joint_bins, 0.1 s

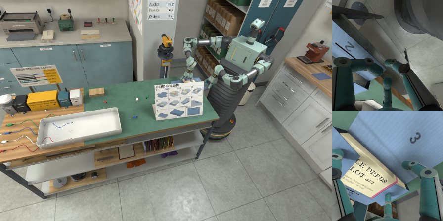R joints 77 51 -93 107 -133 99 -57, 458 -284 33, -2 -5 -100, -11 -99 5, 135, tips 0 -101 135, 39 22 147, -68 41 143. L joints 76 -5 -110 116 -151 96 -117, 300 -111 2, 16 -12 -98, -80 56 -20, 9, tips 0 0 147, 17 -9 108, -16 -10 108. Torso joints 384. Base. Camera 1660 519 1162, -51 -43 -74, -72 69 10

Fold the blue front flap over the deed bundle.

128 128 128 128 128 128 128 214 128 128 128 128 128 128 128 128 128 128 129 129 125 130 126 125 17 128 128 128 128 128 128 128 128 128 128 128 128 128
